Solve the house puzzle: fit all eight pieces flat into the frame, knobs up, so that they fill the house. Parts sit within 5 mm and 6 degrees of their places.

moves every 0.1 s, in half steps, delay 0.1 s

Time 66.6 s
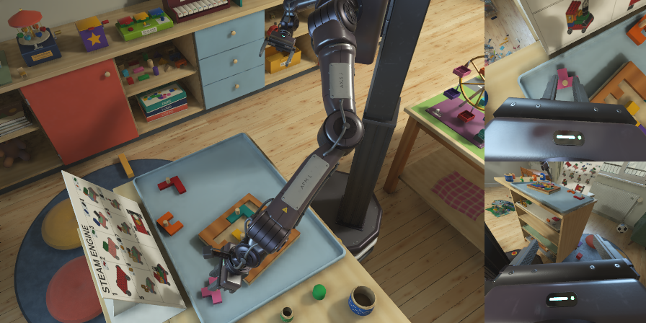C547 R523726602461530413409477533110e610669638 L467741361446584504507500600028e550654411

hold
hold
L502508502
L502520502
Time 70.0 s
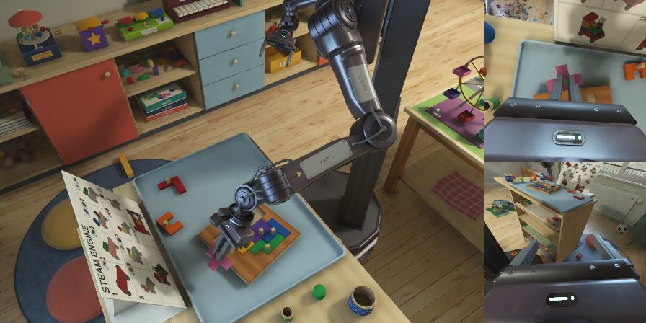C547 R523726602461530413409477533110e610669638 L471732377456585470443500582012e574666423

L511498530500464500500e501528529
L511500530500464500500e500530528
L513500531500464500500e496526526
L514498529500462500500e492526525
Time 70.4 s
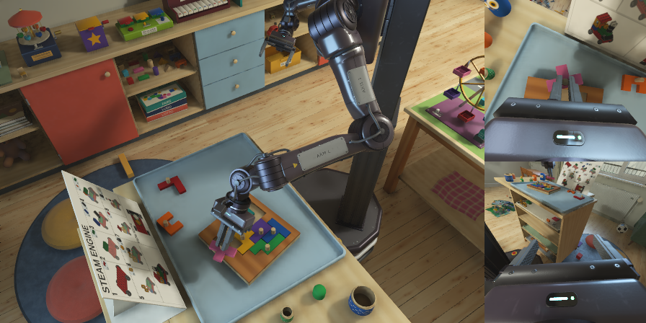C547 R523726602461530413409477533110e610669638 L474732384468585457420500560012e575673430

L513500531500462500500e488526524
L513500531500464500500e488526524
L511498532500464500500
L513500532500462500500
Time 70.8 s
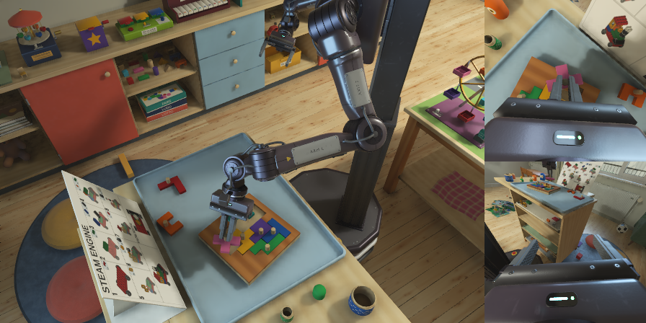C547 R523726602461530413409477533110e610669638 L476732390480585451407500538012e573677434

L513500531500462500500
L513498531500464500500
L513498532500464500500
L513500532500464500500
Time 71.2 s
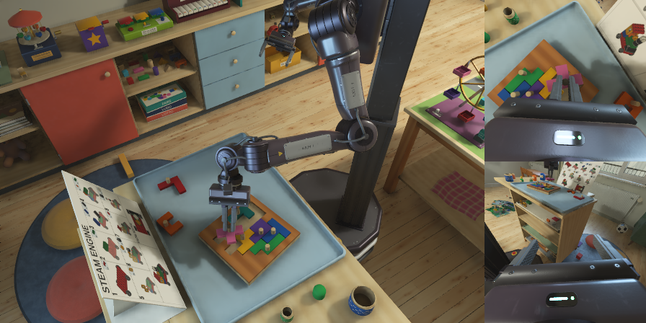C547 R523726602461530413409477533110e610669638 L479732398496585447400500506012e568683440

L515500533500462500500
L515500533500462500500
L513500534500464500500
L513500532500464500500
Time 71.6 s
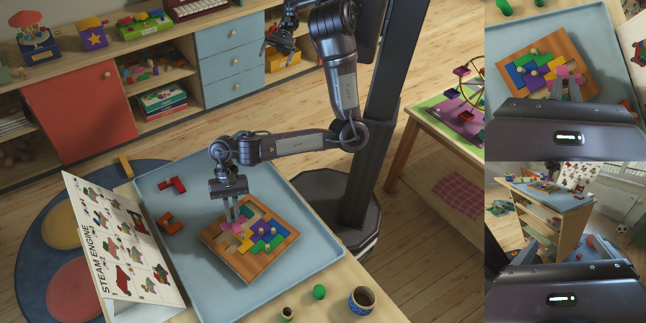C547 R523726602461530413409477533110e610669638 L482732406512585448403500477012e564686444

L512500528500468500500
L508504524500476500500
L506514513500486498500
L503520505500492500500
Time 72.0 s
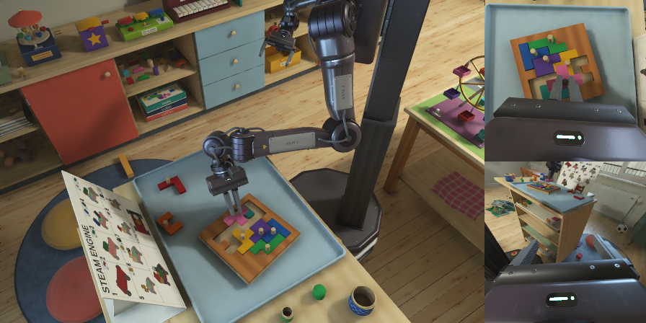C547 R523726602461530413409477533110e610669638 L484733412522585451409500458012e561687446

L502520500
L502514500
L502506500
hold
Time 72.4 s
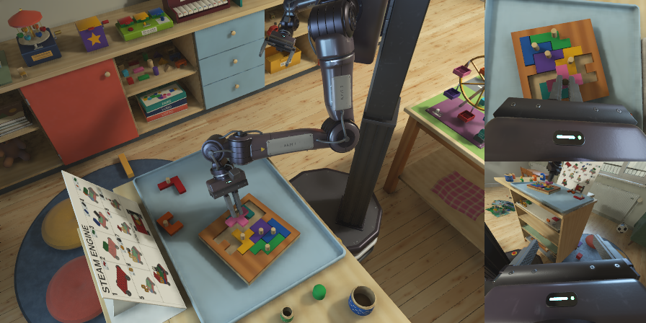C547 R523726602461530413409477533110e610669638 L484737412524584452411500455012e561687445

hold
hold
L502500498
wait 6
L500500498
hold
hold
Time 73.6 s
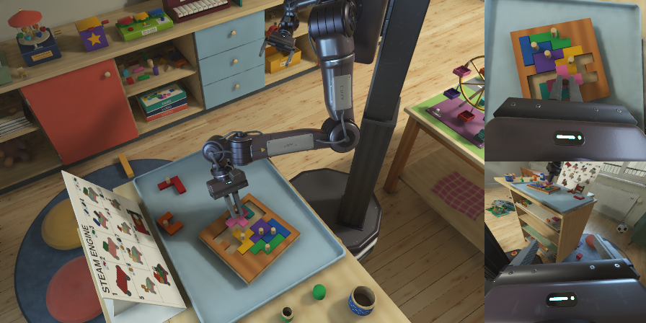C547 R523726602461530413409477533110e610669638 L484737412524584452411500455012e561687445

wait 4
L500504498
L500512498
L500516500500502500500
L502518500
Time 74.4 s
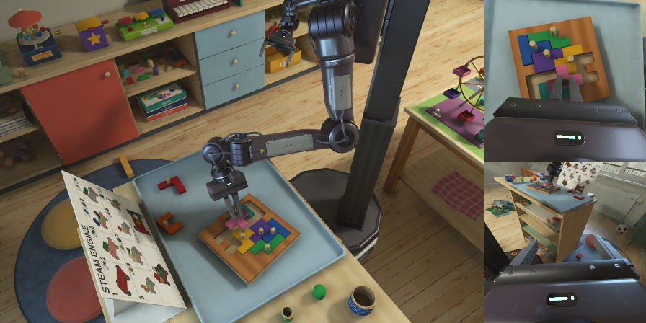C547 R523726602461530413409477533110e610669638 L484740412524584452410500455012e560687445

L502516498
L502516500
L502514500
L502512500
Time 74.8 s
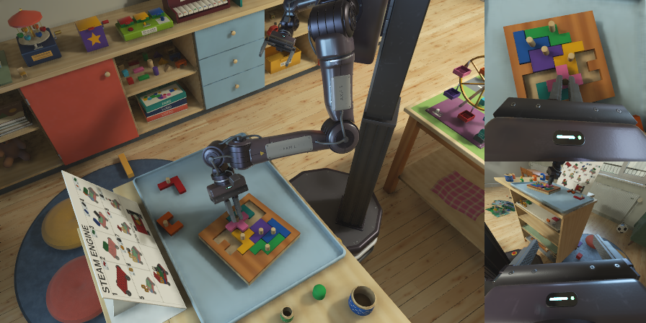C547 R523726602461530413409477533110e610669638 L484743412524584452410500456012e560687444

L500510500
L500508498
L502506498
L502506500
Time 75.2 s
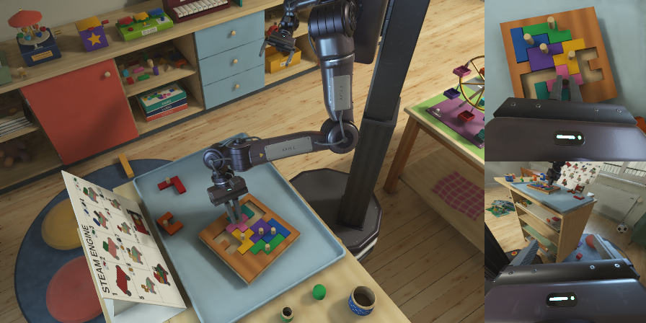C547 R523726602461530413409477533110e610669638 L484745412524584452410500456012e560687444

hold
hold
L500500498500500500517
hold
hold
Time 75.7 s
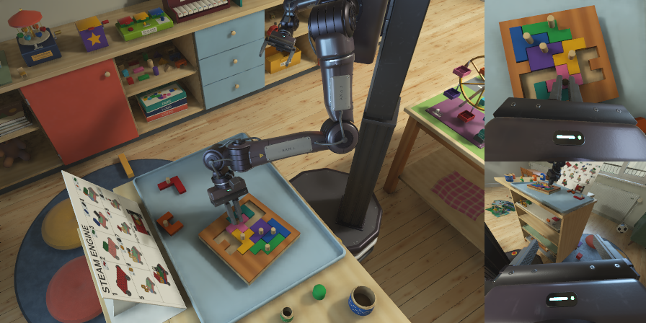C547 R523726602461530413409477533110e610669638 L484746412524584452410500456017e560686443

L502500500
L502496500
L502486500
L502474500
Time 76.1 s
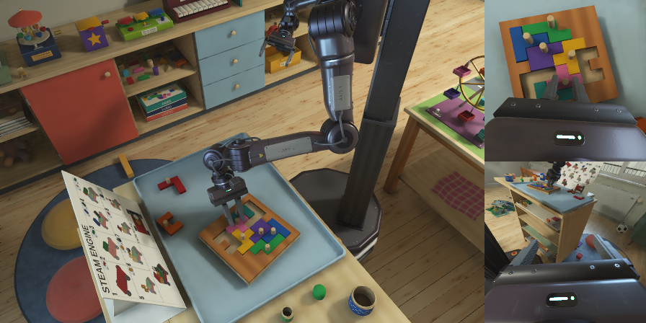C547 R523726602461530413409477533110e610669638 L484746412524584452410500456029e560686443

L498462502502502500500
L491456507502506500500
L474470520500514500500
L456486531500520500500
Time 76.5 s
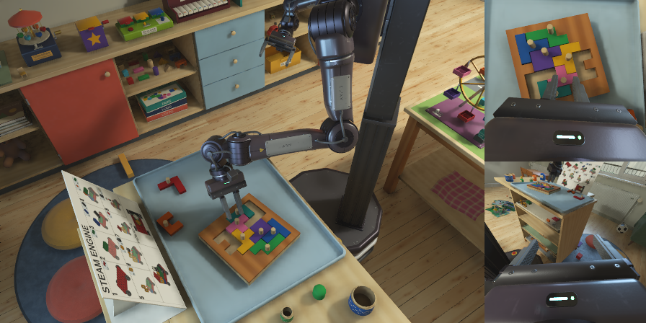C547 R523726602461530413409477533110e610669638 L481737414521585451408500461029e559687445

L441494541500528500500
L432498548500534500500
L431500550500534500500
L431500550502534500500
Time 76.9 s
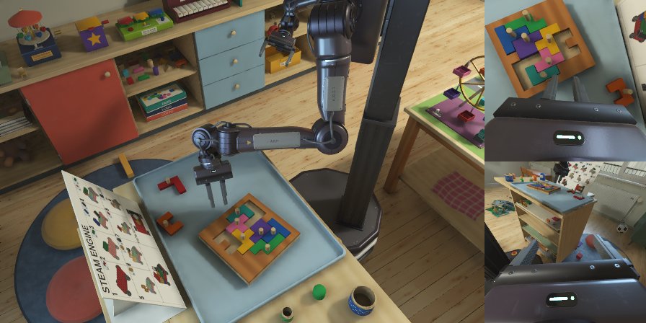C547 R523726602461530413409477533110e610669638 L466737425509585447401500484029e550687443

L429500551502536500500
L431500554502536500500
L431498552502534502500
L429498551502534502500
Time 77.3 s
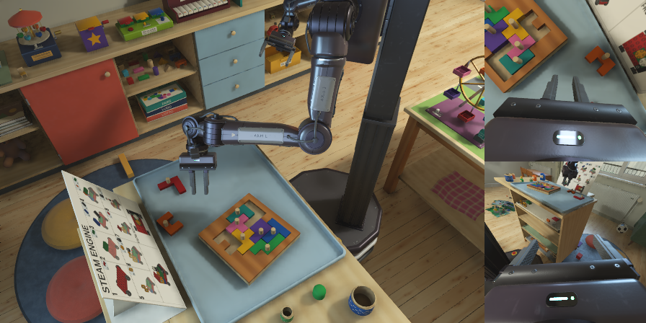C547 R523726602461530413409477533110e610669638 L453737435497585447400501508029e542686443

L429498551502534500500
L431500554502534500500
L431500554502536500500
L433502552502534500500
